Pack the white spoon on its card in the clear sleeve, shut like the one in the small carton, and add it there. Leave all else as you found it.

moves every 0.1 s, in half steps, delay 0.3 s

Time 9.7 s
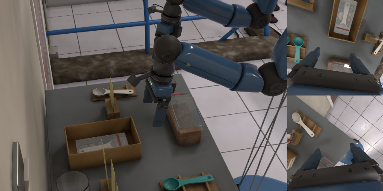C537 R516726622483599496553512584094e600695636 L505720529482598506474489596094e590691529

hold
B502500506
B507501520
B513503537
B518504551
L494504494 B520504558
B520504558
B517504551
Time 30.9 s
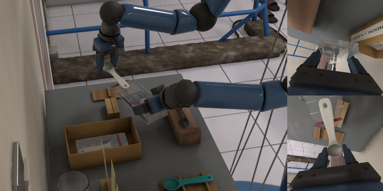C537 R467725599487598517420499440047e549684613 L500733556453564561421500439082e608695523

R534510455
R535512456
R534512455
R532510458
R529508462
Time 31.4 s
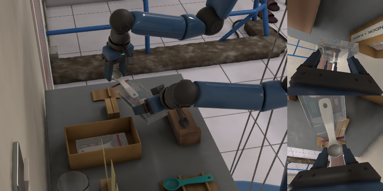C537 R476728587486598517420499440047e555686610 L500733555453564561421500439082e608695523

R525506469
R517504478497500501510
R508504488
hold
hold
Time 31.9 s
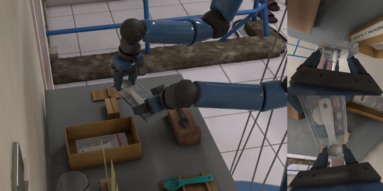C537 R483730578486598516420498440047e559688607 L500733555453564561421500439082e608695523

hold
hold
R501484503497496501500
R500470504493492500500
R496468509486486500500 L500498500502502501500
R495474516478482500482 L501498498503504502500
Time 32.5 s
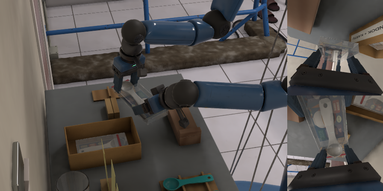C537 R483730577486598515420498440057e560688608 L500733555453564561421500439082e608695523

R499476521477482502500 L505496496508508503500
R502474523480484506500 L507494493512514503500
R508472522482486505500 L507492490514516504500
R511468519482486505500 L507492490514516504500
R512466518482486505500 L507494490513518506500
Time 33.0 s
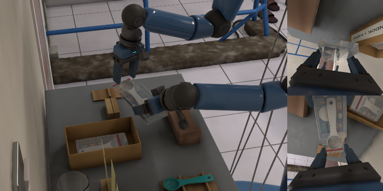C537 R482722581483599496430486430057e562690614 L501732555455560566418502443082e606695522

R514468519482486505500 L507494490513518506500
R518470516484486506500 L507494490514516504500
R522470514484484506500 L507492490514516504500
R525474509484484506500 L507492490514518504500
R527478506484484506500 L507492490514518504500
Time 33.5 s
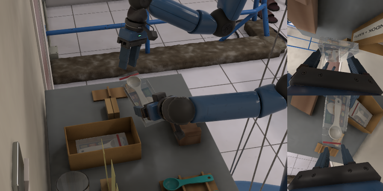C537 R486713586479595477441469425039e567693620 L502731552465548580410504458082e601693519

R528482501484484506500 L508494488514516504500
R530486498484484506500 L509494489514516504500
R531490496486484507500 L509492489514516504500
R534494496486482507500 L508492488514518504500
R535494494484482506500 L508494488514518504500
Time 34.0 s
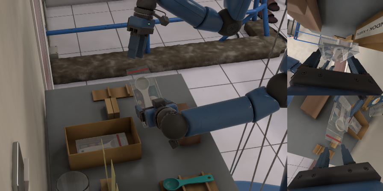C537 R493707588478589460456454423039e575695624 L504729549477535591404505473082e593691515

R534494496487482506500 L508494488514516504500
R535494494487482506500 L509494489511516505500
R534496491487480506500 L508492488511518505500
R531500489486478507500 L507494490512516503500
R525506490484478506500 L505494492511512502500
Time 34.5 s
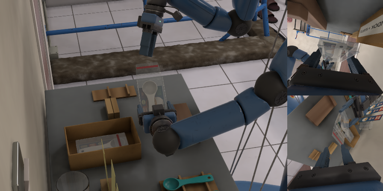C537 R502705587481581445472441424039e584696626 L507727546490522597401503490082e583685511

R514516493482474502500
R505524496480472501500 L501498498502502501500
R500520500483476501500
R499512502487484501500
R500506500493492500500
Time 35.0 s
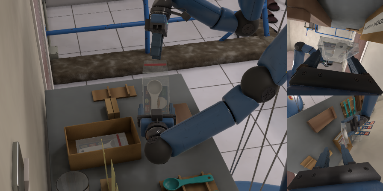C537 R508707584491570429492429430039e587697627 L508726544500514599400501500082e575680507

hold
hold
hold
hold
R500518481501498498500
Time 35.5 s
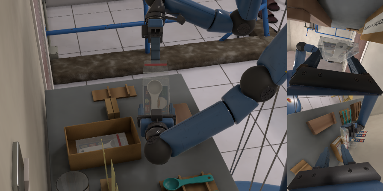C537 R508710584498564423499423436039e585696627 L508726544501513599400501501082e574680507

R502534461
R500542448
R501538446502500501500
R502512453
R501480462500500500500
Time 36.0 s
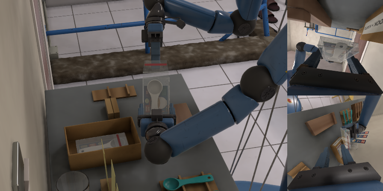C537 R508715579500564423499423436039e586696627 L508726544501514599400501501082e574680507

R498462463
R498458458
R500478460
R502504463
R502520468
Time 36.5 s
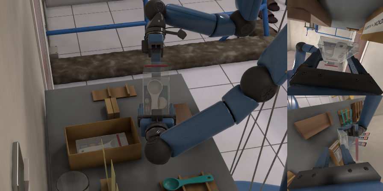C537 R508713566500565424499424435039e583696625 L508726544501513599400501501082e574680507

R501524472
R499516483
hold
hold
R502500501500500500481
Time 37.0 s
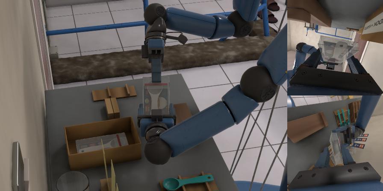C537 R508715557500565424499424435039e583696624 L508726544501514599400501501082e574680507

hold
hold
hold
hold
hold
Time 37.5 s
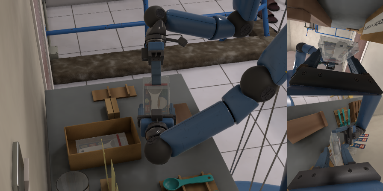C537 R508716557500565424499424435037e583696624 L508726544501514599400501501082e575680507

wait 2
R500500500500500500510
R500498500500500500504
R502498501
R501496503
R500496504
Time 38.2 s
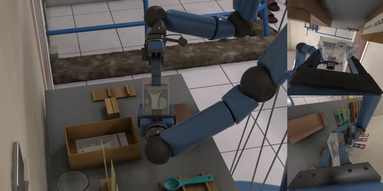C537 R508715557500565424499424435034e583696624 L508726544501514599400501501082e575680507

hold
hold
R502498501500500500490
hold
hold
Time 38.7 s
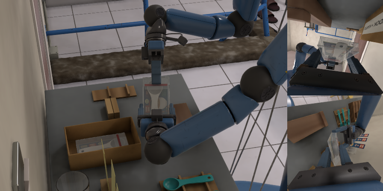C537 R508715558500565424499424435030e583696624 L508726544501514599400501501082e574680507

R500500500
hold
hold
R500500500500500500516
hold
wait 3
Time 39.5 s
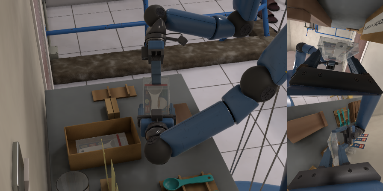C537 R508715558500564424499424436032e583696624 L508726544501514599400501501082e574680507

hold
R500492507
R501482520
R502472534
R500464548 L499500497498498499500
R498466558500504500500 L494500494494490498500
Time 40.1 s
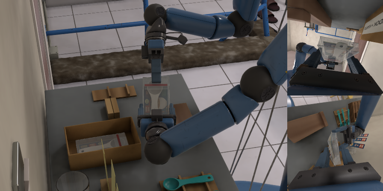C537 R508713560500565424499424435038e583696624 L508726544501513599400501501082e574680507

R495476566500510500500 L489500488488482497500
R497486572500516500500 L486500481483474494500
R496492573500518500500 L482498479481470493500
R496496573500518500500 L482498479479468491500
R493496569502518501500 L481498481479468491500
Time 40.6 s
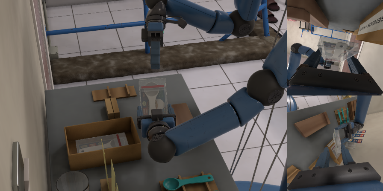C537 R507706576494564424494424436038e586696627 L505726541489522597401503488082e583685509

R494498553503514499500 L480498483479470491500
R496500528 L478500483479470491500
R497500508500502500500 L476500485481468493500
L478500486481468493500
L480498487482468491500
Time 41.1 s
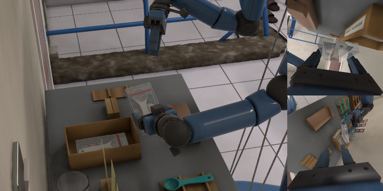C537 R506705592484565426486424437038e589697628 L500726536464543583409506458082e596691513

L479498489482468491500
L478502490484468492500
L477502492487466491500
L477504495488466492500
R500500500 L475504494492466495500
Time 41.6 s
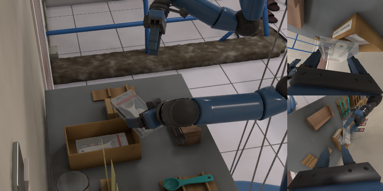C537 R506705592484565426486424437038e589697628 L494726532446559560427503432082e602694518

L475504494494464494500
L476506496497462493500
L475506498497462493500
L472506499497462493500
L471506498498462496500
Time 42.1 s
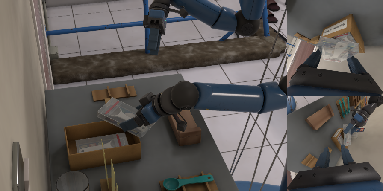C537 R506705592484565426486424437038e589697628 L487727531434567535454502411082e605694521

L471506498498462496500
L468506498499462494500
L466506497499462494500
L466506497499462494500
L465506499499462494500
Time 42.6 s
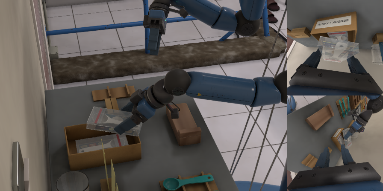C537 R506705592484565426486424437038e589697628 L479729530430571509489501401082e600693524

L469506499500466496500
L477504499499474497500
L487502499499484497500
hold
hold
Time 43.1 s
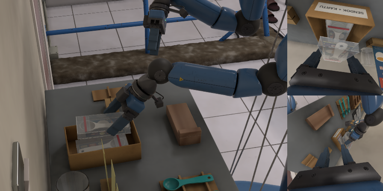C537 R506705592484565426486424437038e589697628 L470731530434574486521500402082e588689528

hold
hold
hold
L500514500
L500532500
L498542499499500502500
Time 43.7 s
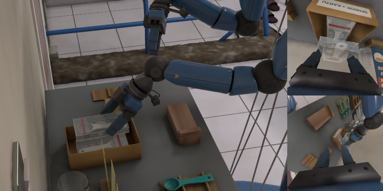C537 R506705592484565426486424437038e589697628 L470731530435574484523500403082e587688529

L498546499
L500544500
L502540501502502501500
L502530501
L500520500500500500505
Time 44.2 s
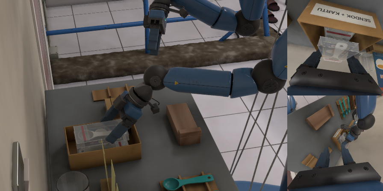C537 R506705592484565426486424437038e589697628 L469741529434574484523500403082e586688529

hold
L502502501
hold
hold
hold
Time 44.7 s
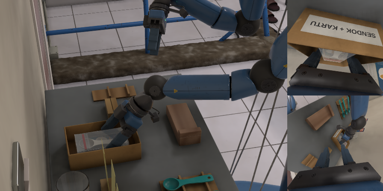C537 R506705592484565426486424437038e589697628 L469747529434574485523500403087e586688529

L501482498
L503462499
L506448502
L509440504
L527438506
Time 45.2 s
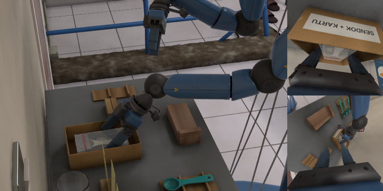C537 R506705592484565426486424437038e589697628 L470743529434574485523500403087e587688529

L547442512
L560444515
L564446515500500500507
L553456510
L537470509
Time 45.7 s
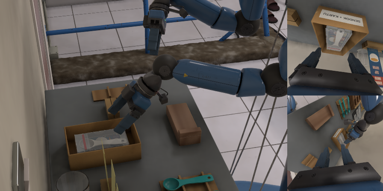C537 R506705592484565426486424437038e589697628 L479727532434574485523500403087e596692528

L518484505
L504496500
hold
hold
hold
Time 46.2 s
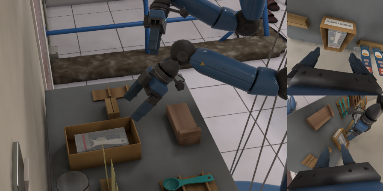C537 R506705592484565426486424437038e589697628 L488720534434574485523500403094e603694528

hold
hold
hold
hold
hold
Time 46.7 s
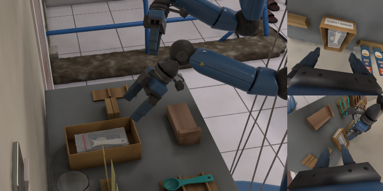C537 R506705592484565426486424437038e589697628 L488720534434574485523500403094e603694528

hold
hold
hold
hold
hold
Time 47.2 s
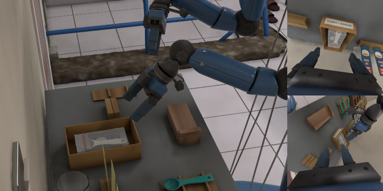C537 R506705592484565426486424437038e589697628 L488720534434574485523500403094e603694528

hold
hold
hold
hold
hold
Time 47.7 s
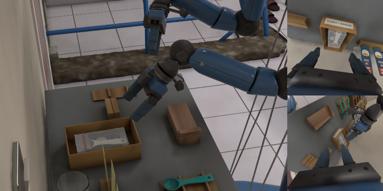C537 R506705592484565426486424437038e589697628 L488720534434574485523500403094e603694528

done
